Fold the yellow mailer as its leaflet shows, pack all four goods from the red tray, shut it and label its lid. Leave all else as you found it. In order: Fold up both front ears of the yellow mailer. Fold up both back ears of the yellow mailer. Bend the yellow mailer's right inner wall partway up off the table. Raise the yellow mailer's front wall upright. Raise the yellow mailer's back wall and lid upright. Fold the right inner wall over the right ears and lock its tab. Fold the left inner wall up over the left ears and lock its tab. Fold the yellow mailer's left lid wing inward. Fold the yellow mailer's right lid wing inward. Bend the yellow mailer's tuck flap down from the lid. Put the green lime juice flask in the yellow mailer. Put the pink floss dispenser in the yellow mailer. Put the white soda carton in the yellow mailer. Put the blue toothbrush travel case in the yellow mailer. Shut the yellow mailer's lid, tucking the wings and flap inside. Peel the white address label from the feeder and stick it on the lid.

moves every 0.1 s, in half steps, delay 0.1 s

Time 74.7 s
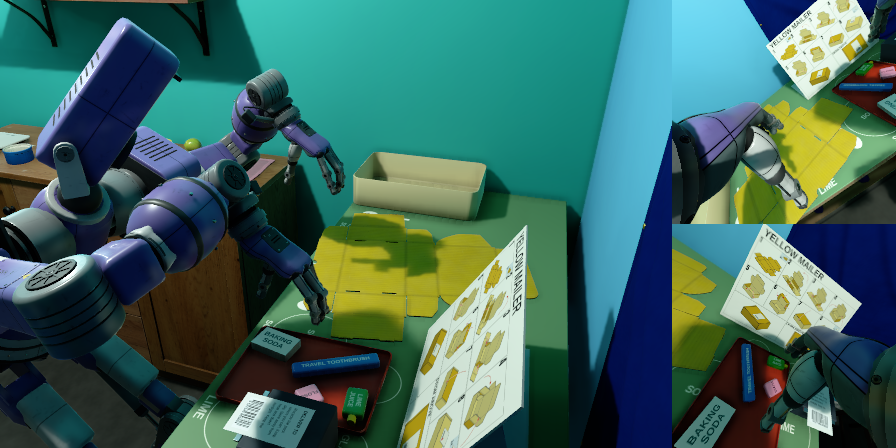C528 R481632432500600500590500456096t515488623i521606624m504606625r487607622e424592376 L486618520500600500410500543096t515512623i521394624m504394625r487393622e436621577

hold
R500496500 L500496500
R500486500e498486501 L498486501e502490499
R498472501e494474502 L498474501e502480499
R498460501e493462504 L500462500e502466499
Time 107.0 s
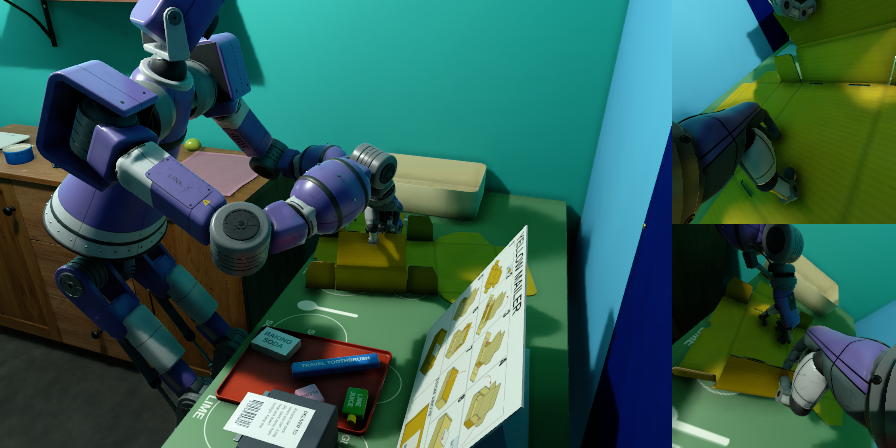C528 R522644499495599488541513590000t516535607i520550608m506545563r490543556e462605435 L527674538494599492425500566034t516487609i515420611m506456574r490460566e454634602

R506472495515512492500t500498500i500502501
R499466498518518490500t500497499i499502500 Li499499500
R491464505519526488500t500494500i499508500m500500502r500499502
R477482513513530491500t500490500i498514499m500499506r500499505 Lt500501502
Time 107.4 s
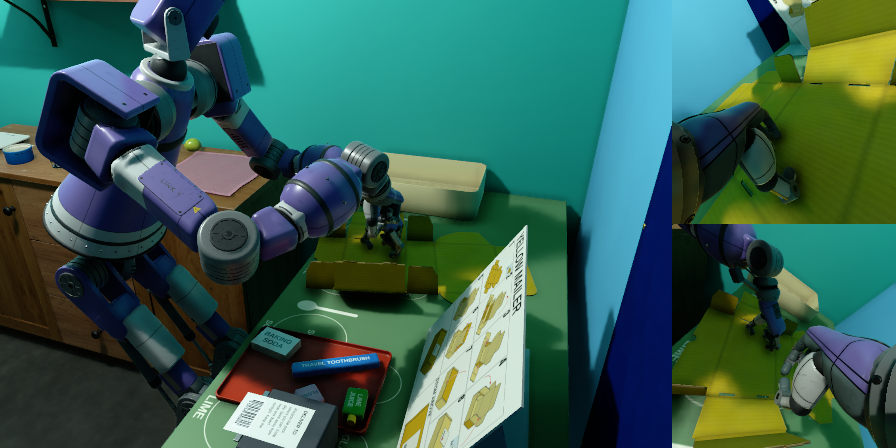C528 R522636499502600501553498585004t516531606i519554609m506545563r490542556e457607429 L527674538493599492425500566034t516487609i515420610m506456574r490460566e454634602

R465500520509534492500t500487502i498518499m500499508r500499505
R459508523508536493500t499485504i498518499m500499507r500499506
R459510526508536493500t498488506i498514502m500500505r500499505e472528495
R460510524505536493500t499494504r500499504
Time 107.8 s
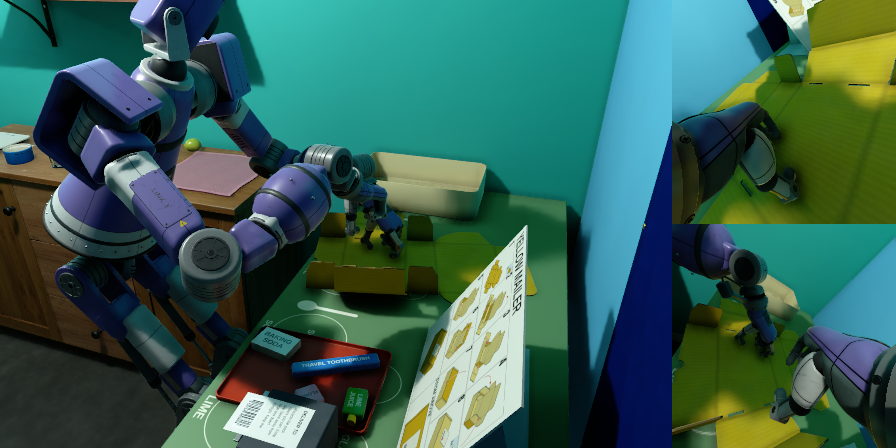C528 R514637504509599506573490567031t515514611i516577608m506543572r490541564e450613427 L527674538493599492425500566034t516487609i515420610m506456574r490460566e454634602

R460512524505536493500t500499500i499504502m500500502
R460514524505536493500t501501497
R460516524506536495500
R459524526505536496500
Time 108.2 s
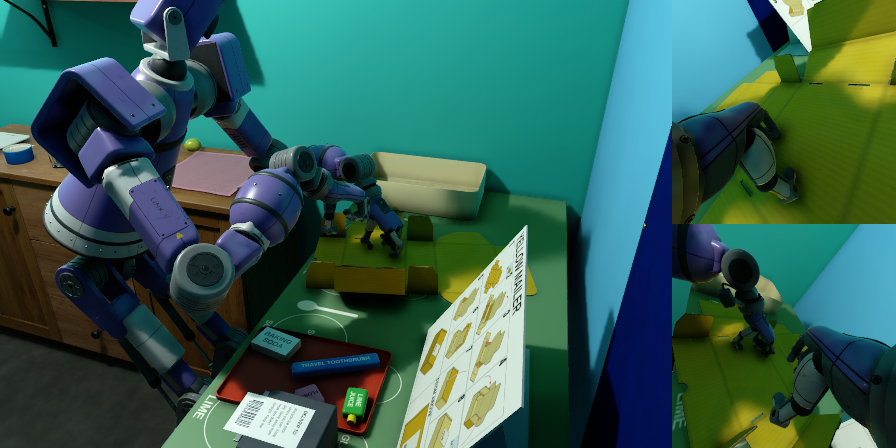C528 R505640510515599506588483545034t515513610i515580610m506543574r490540566e445622431 L527674538493599492425500566034t516487609i515420610m506456574r490460566e454634602

R460536527503536497500
R460558530501534502500
R458580531500530506500
R460592530497528508500e466544549
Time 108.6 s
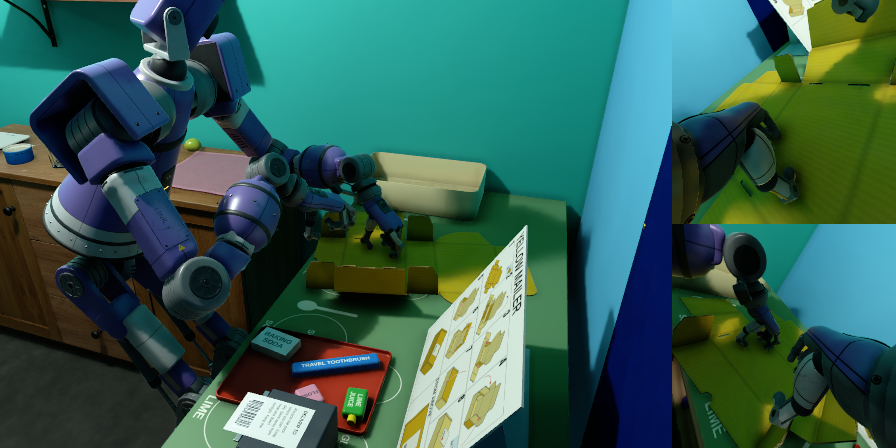C528 R495651516516599504596484521034t515513609i515580610m506543574r490540566e438633442 L527674538493599492425500566034t516487609i515420610m506456574r490460566e454634602

R466592528497524508500e469536543
R473582524498518507500e469528535
R480566517500512506500
R491556508498506504500
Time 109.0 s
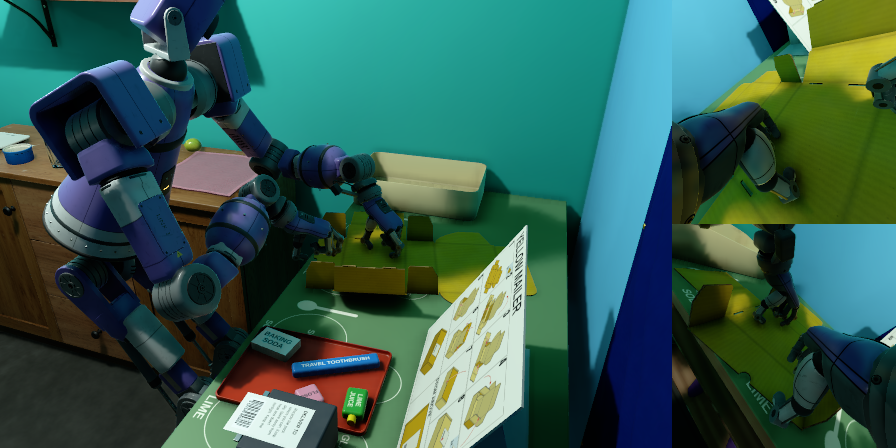C528 R489669521511599501599489507034t515513609i515580610m506543574r490540566e431639449 L527674538493599492425500566034t516487609i515420610m506456574r490460566e454634602

R497542503498502501500
R500524500 Lt500502503
R502508499
Rt501500501
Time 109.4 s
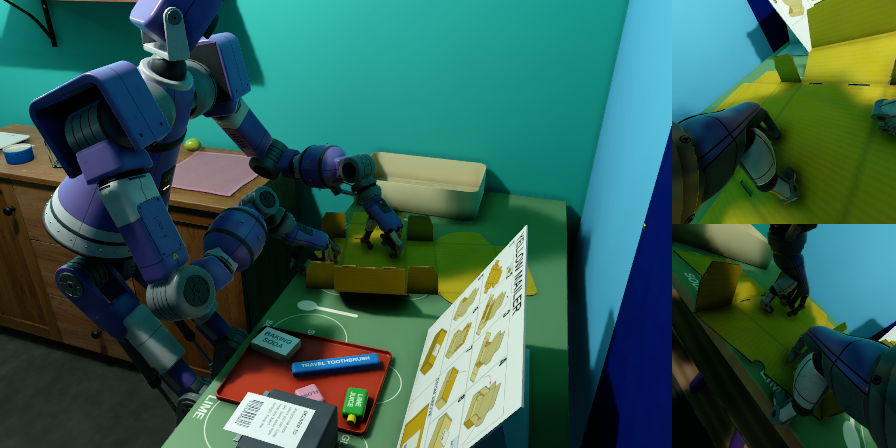C528 R488674521510599500599490506033t515514608i515580610m506543574r490540566e430640450 L527674538493599492425500566034t516487609i515420610m506456574r490460566e454634602

Li500499500
R504506499
R511506498t501499502
R519504494
R522504491
R520504493500500497500
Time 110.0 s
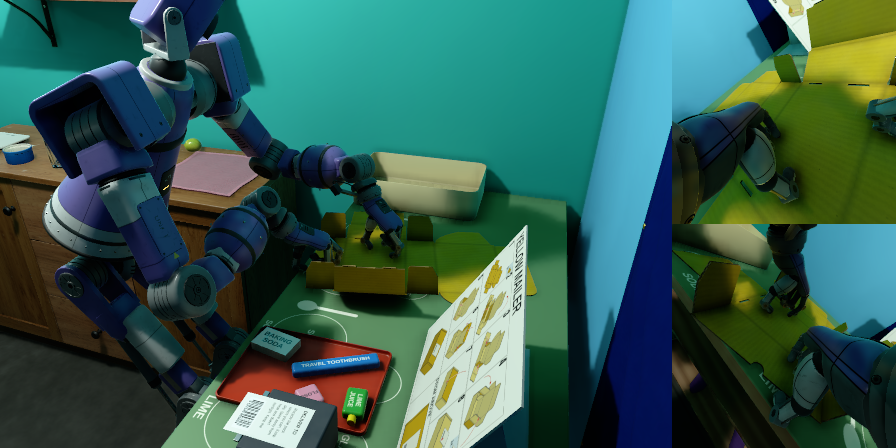C528 R490674521510600500599490506034t516513609i515580610m506543574r490540566e431640450 L527674538493599492425500566034t516486609i515419610m506456574r490460566e454634602

R512502495501500483500
R505498496502500469500e479502482
R502498496501500465500t499501501 Lt501503503
R502496496501500462500 Li500500501
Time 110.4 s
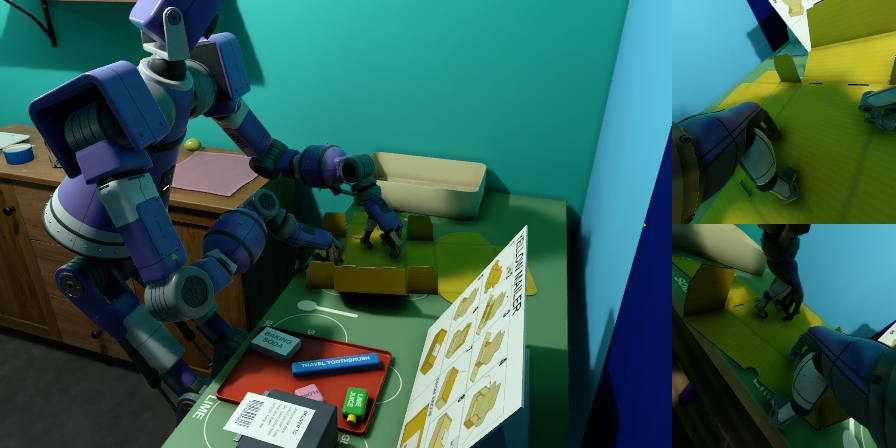C528 R491672521524597501597476506035t516512610i515580610m506543574r490540566e427640448 L527674538493600492425500566034t516486609i515419610m506456574r490460566e454634602

R502496496501500462500t499502501
R502496496502500463500 Li500501501
R503494497501500465500t499503500 Li500501500
R505490496501500467500e488500489
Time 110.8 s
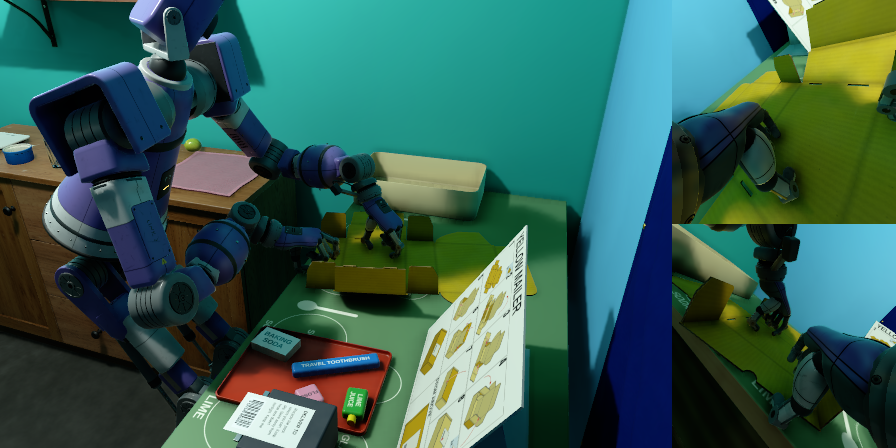C528 R491670521547588503588453505036t516511611i515580610m506543574r490540566e421642446 L527674537494599492425500566034t516486610i515419611m506456574r490460566e454634602

R507484496502498472500t499504499
R513476497500498479500 Lt501504502
R517466498499500487500t500505498
R526458499 Lt502505502
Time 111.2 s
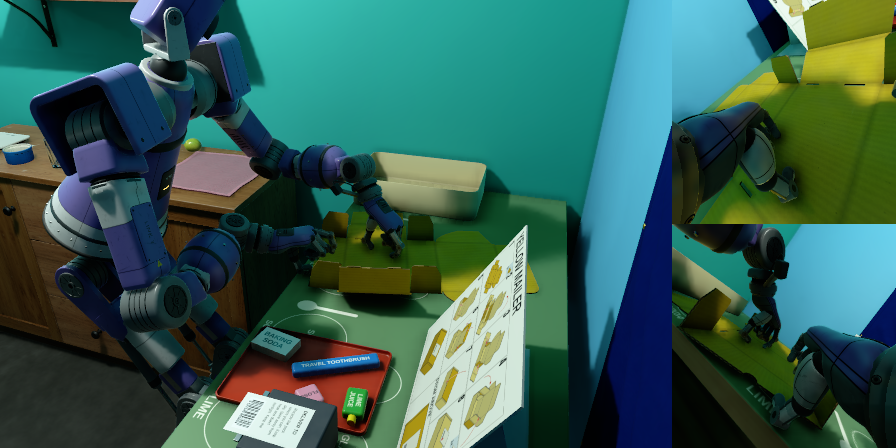C528 R492666520561579503579439506035t514511611i515580610m506543574r490540566e420642444 L527674537494600492425500566032t515485609i515420611m506456574r490460566e454634602

R534456497500500506500t501505498
R534464497500500516500t501499500
R539468495500500518500e542488506 Lt503506502
R541476496499500517500e546486507
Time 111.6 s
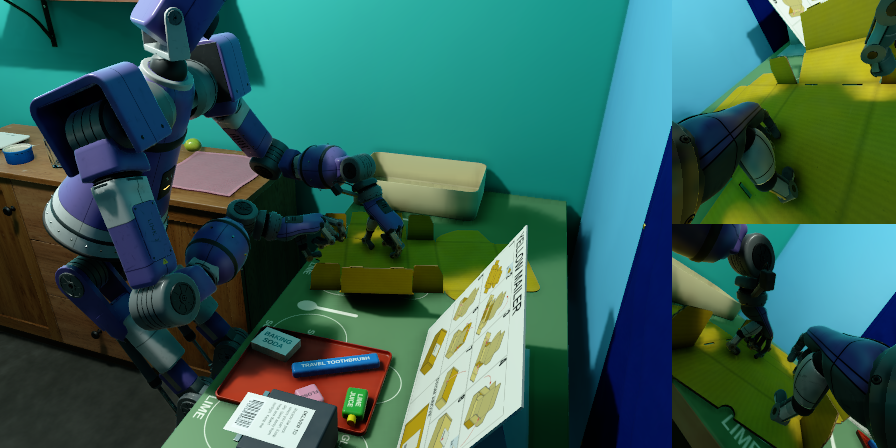C528 R498657520556582503582443505032t515515609i515580610m506543574r490540566e427640445 L528674537494600492425500566032t515486609i515420610m506456574r490460566e454634602

R546482497499500517500t500499500e543484507 Lt503506503
R543492497499500517500t500499500e539486508
R533512495499500520500 Lt504506503i500499500
R520524498499500523500
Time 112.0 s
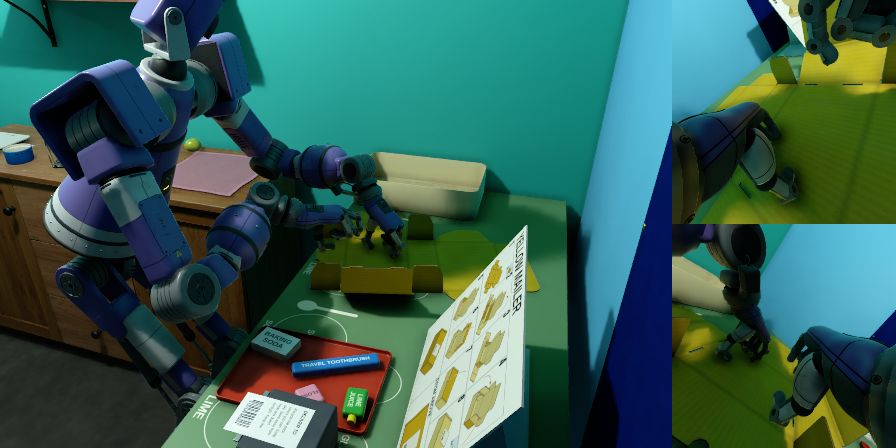C528 R507655519545589502589455506033t515514609i515580610m506543574r490540566e435637447 L528674537494600492425501566033t515486609i515420610m506456574r490460566e454634602

R511518501
R503506500500500506500
Lt503506503i499499501
hold
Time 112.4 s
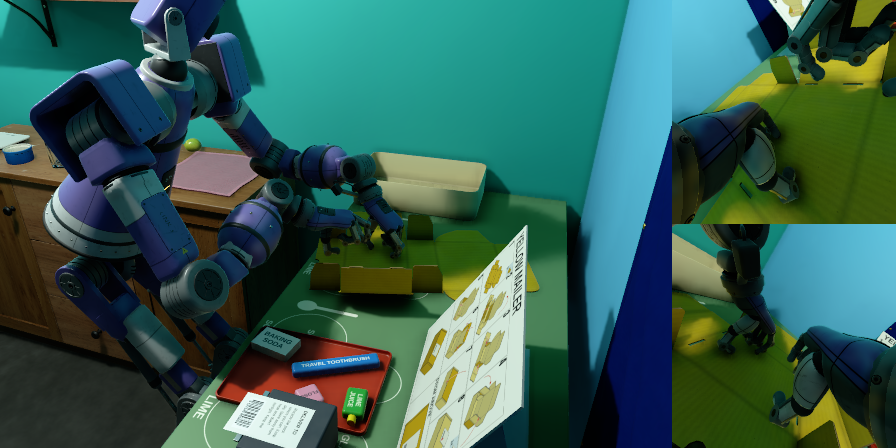C528 R508658518537593502593463506033t515514609i515580610m506543574r490540566e437636448 L527674538494600492425500567033t516486609i515420610m506456574r490460566e454634602

hold
hold
R503502500
R504504502 Lt502506502
hold
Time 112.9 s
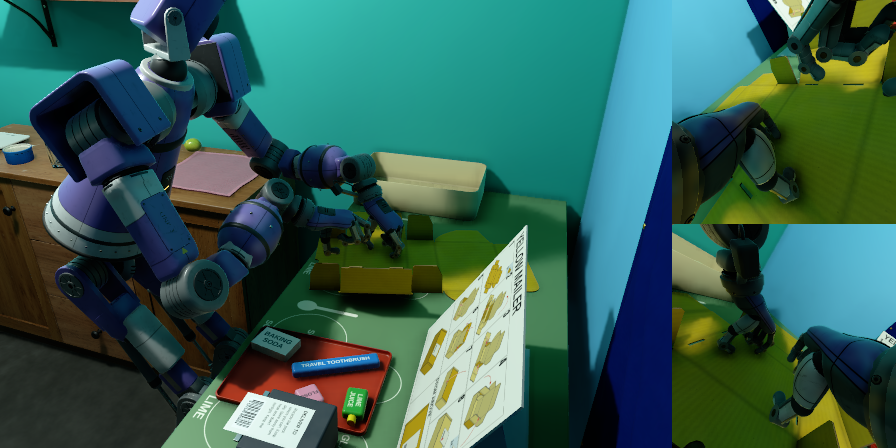C528 R509658518537593502593463506033t515514609i515580610m506543574r490540566e437636448 L527674537494599492425500567033t516487609i515420611m506456574r490460566e454634602

hold
R496498501
R472494501500498497500 Li499498500
R445494501500496494500
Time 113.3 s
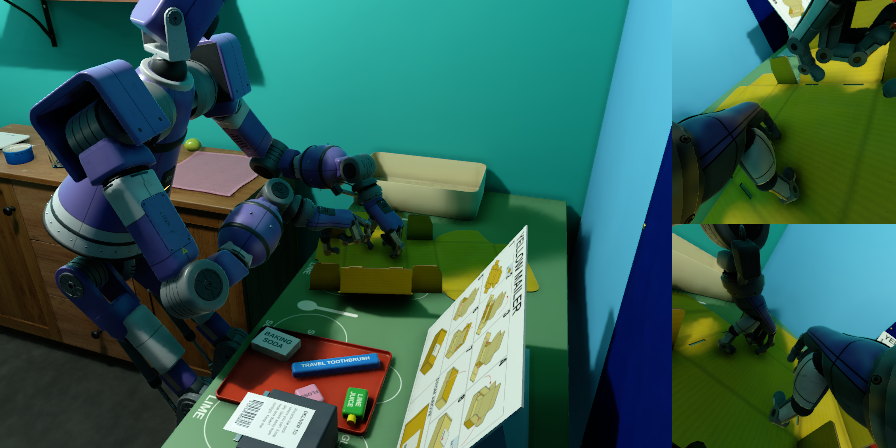C528 R506658519538593502592462506033t515514609i515580610m506543574r490540566e435637447 L528674537494599492425501567034t516487609i515420610m506456574r490460566e454634602

R432502501500494503500e469508482 Lt502505501
R433516503499494514500e477504489
R456532501497498524500e490504501
R479544503496500532500e504502510 Lt502506502
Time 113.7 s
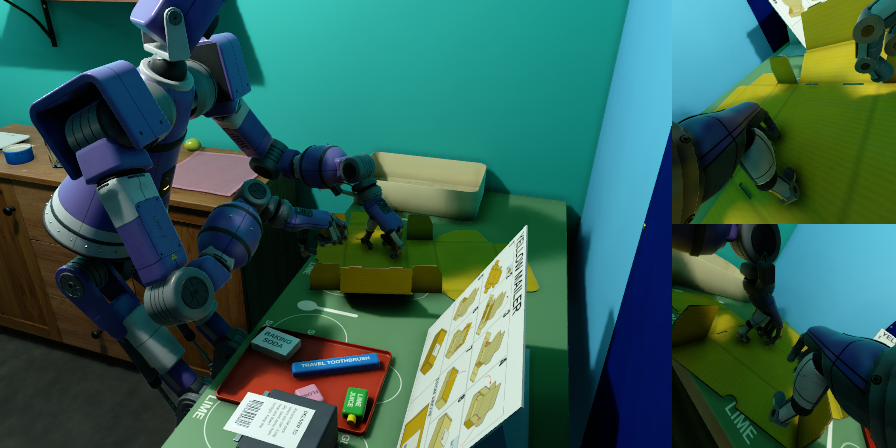C528 R493661519530595503595470510033t515514609i515580610m506543574r490540566e430639445 L527674537494599492425501566034t516487608i515420610m506456574r490460566e454634602

R491548502496500532500e509502513
R493550501497500527500e505502509
R496548501499500517500 Lt502506501i499499501
R500540500 Lt502507501
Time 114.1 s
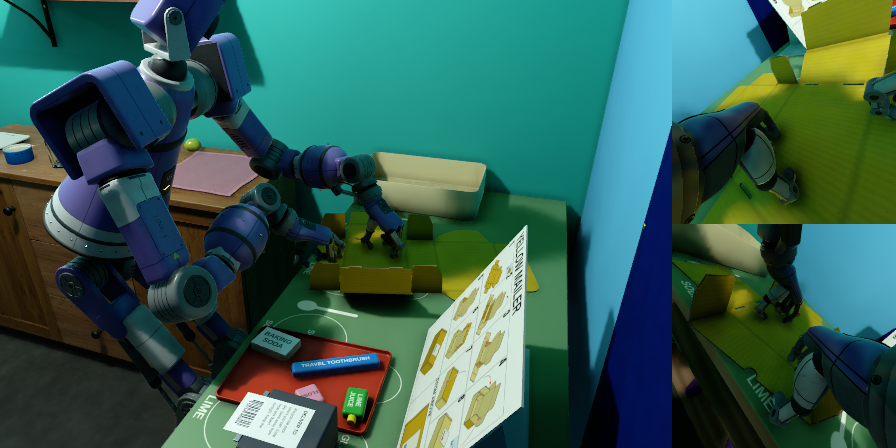C528 R490672519511599501599489510033t515514609i515580610m506543574r490540566e431639447 L528674537494599492425501566035t516487609i515420610m506456574r490460566e454634602

R500524500
Lt502507501
Lt502507501
Rt500499502
R503506500t501498502 Lt502507501
R509506498
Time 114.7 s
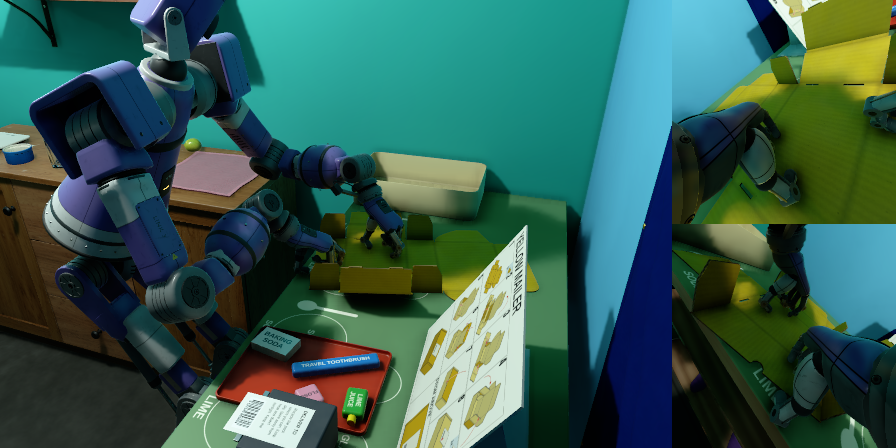C528 R490674519510599501599490510033t515514608i515580610m506543574r490540566e430639447 L527674537494599492425500566037t517490609i515419611m506456574r490460566e454634602

R516506497t501498502
R519506497
R517506495500500497500
R510504496500500484500
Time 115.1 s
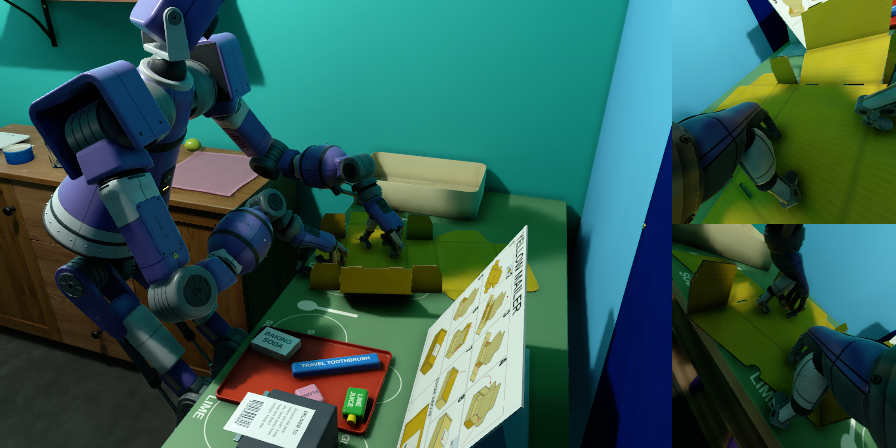C528 R492674519510600501599490510034t515513609i515581610m506543574r490540566e432639448 L527674537494599492425500566039t517492609i515419611m506456574r490460566e454634602

R505500496501500470500t500500502
R502500496504500465500
R502500496505500463500t500502501e467504481
R502498496504500462500t499502501
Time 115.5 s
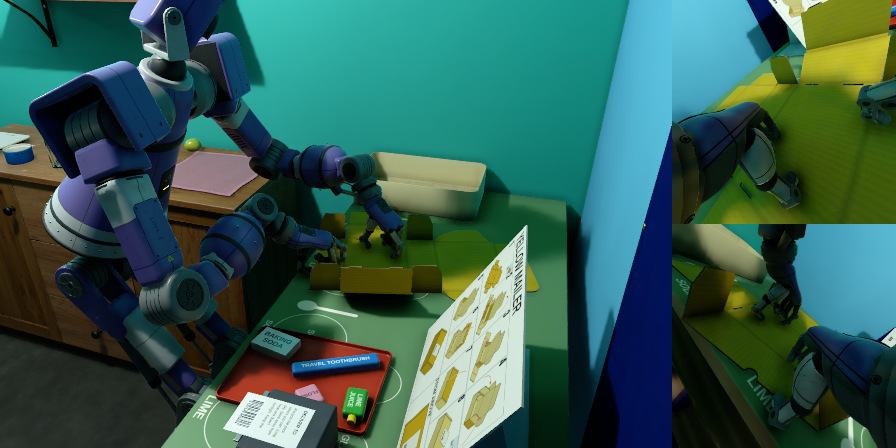C528 R493672519528596503595472510036t516511610i515581610m506543574r490540566e425640445 L527674537494599492425500566040t517492609i515419611m506456574r490460566e454634602

R502498496503500460500t499503500
R503496497502500463500
R505492496502500466500t499504500 Li500501500
R507486496503500470500
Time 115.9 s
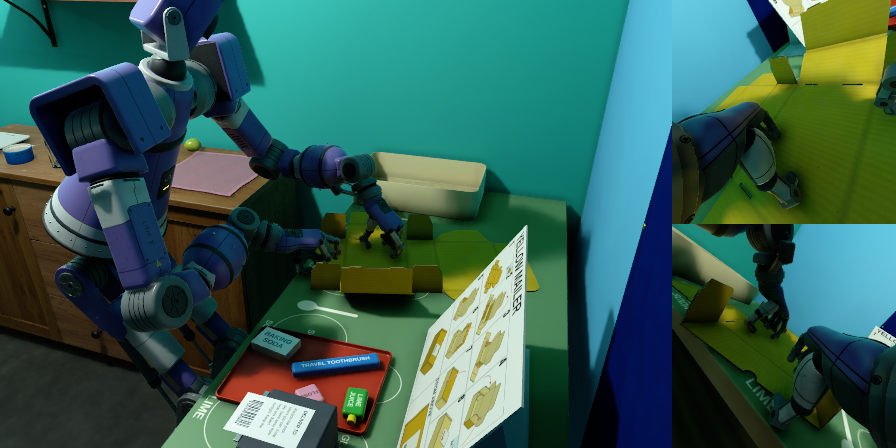C528 R492669519551586505585449509036t515511610i515581610m506543574r490540566e419641443 L527674538494599492425500566040t517492609i515419611m506456574r490460566e454634602

R510480499503500476500t500505499e498498494
R516470500
R524460500t501505498
R531456499500500503500t500505498
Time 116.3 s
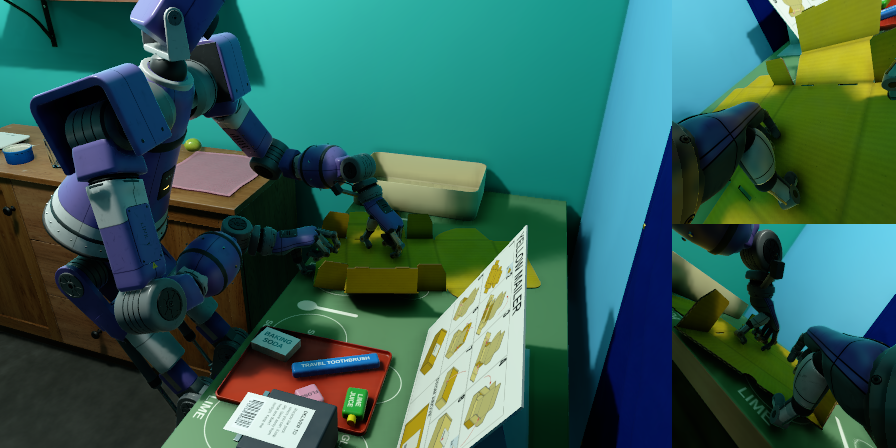C528 R494665519561579506579439508035t515512611i515580610m506543574r490540566e419641442 L528674537493600493425500566040t516492609i515420610m506456574r490460566e454634602

R537456500499500511500t501505498
R543462500498500515500
R548470500499500517500t502505498e553486509
R550478499498500515500e553482509
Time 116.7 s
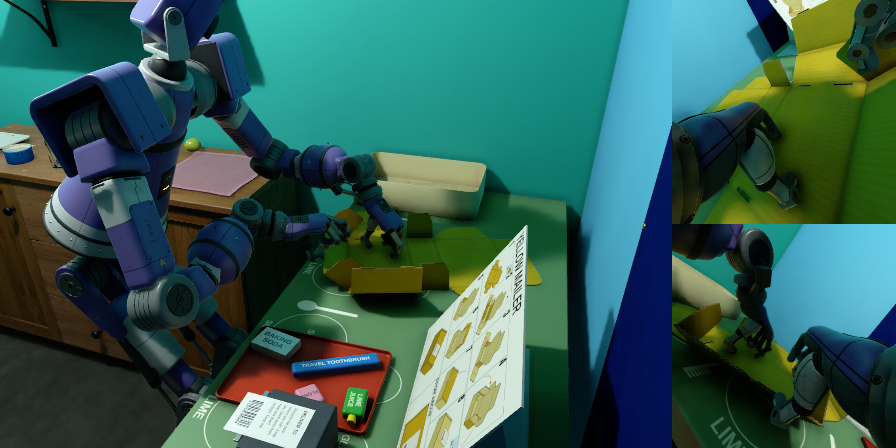C528 R501657518554584505584446509033t514514609i515580610m506543574r490540566e428639443 L528674538494600493425500567039t516492609i515420610m506456574r490460566e454634602

R550488499498500515500e548484509
R538508498499500520500t502502499e536488511
R527520500499500523500t502502500e528490510
R516516500499500514500e517494507
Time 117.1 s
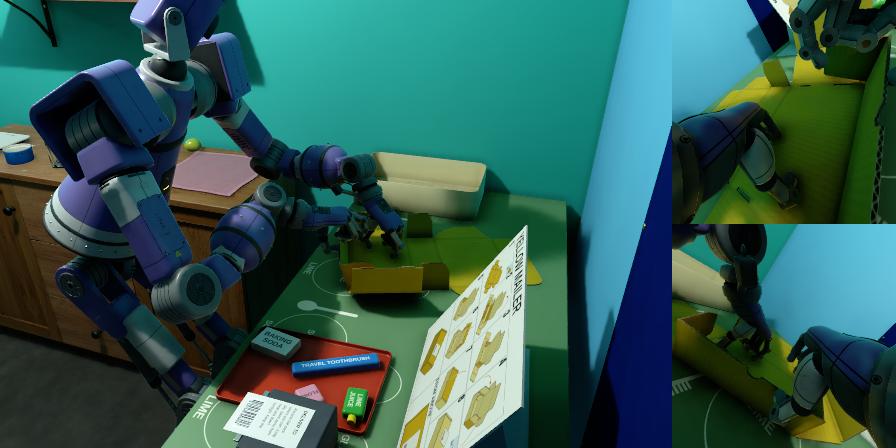C528 R509657518541591504591459510032t517515608i515581610m506543574r490540566e436636445 L528674538493600493425500567039t516492609i515420610m506456574r490460566e454634602

R507506499t501501501
Rt500501501
Rt500501501
Rt499501501
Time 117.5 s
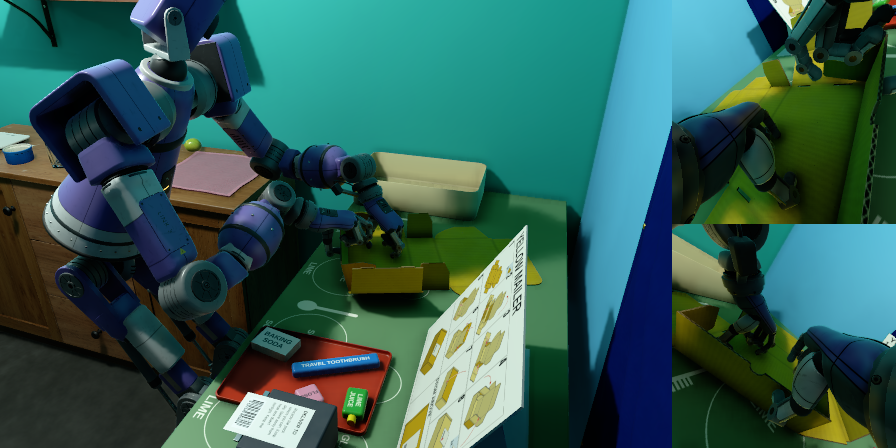C528 R509658518537593504592463510033t518514608i515581610m506543574r490540566e437636445 L528674538493600493425500567039t516492609i515420610m506456574r490460566e454634602

R504500499500500503500t498499505i500502504
R510496499501498513500t497494513i500508512
R517492498500496524500t498491515i500512514
R520494498501494528500t501488510i500515509
